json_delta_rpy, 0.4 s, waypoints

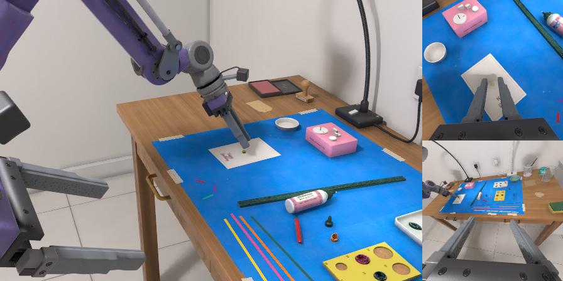R 442 -47 1052, 35 76 -54, 76 -57 -31, 80. L 358 644 787, 50 12 -86, 24 -97 0, 23. Camera 670 -362 1339, -33 82 -47, 93 37 0

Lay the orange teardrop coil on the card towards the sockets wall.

{"right": {"position": {"x": 0.0, "y": -0.4, "z": -0.1}}, "left": {"position": {"x": 52.8, "y": -48.8, "z": 28.3}, "rotation": {"roll": 14.8, "pitch": 10.7, "yaw": -16.6}}}
